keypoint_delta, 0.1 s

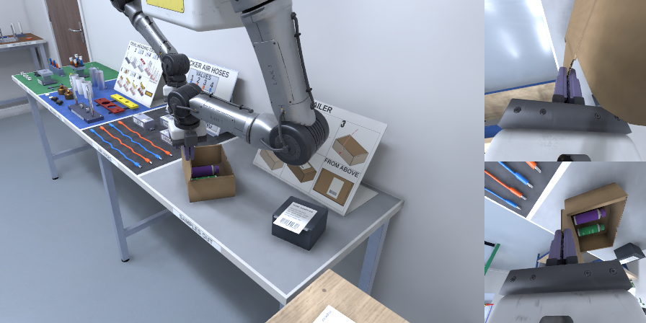R -224 490 1202, 2 98 -17, 99 0 10, 2. L -154 489 910, -6 99 16, 94 0 35, 2. Base. Camera 688, 0 49 87, 100 0 0

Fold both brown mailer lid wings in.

R517500499494500505484500495 L515500508485500497497500492 B500500500
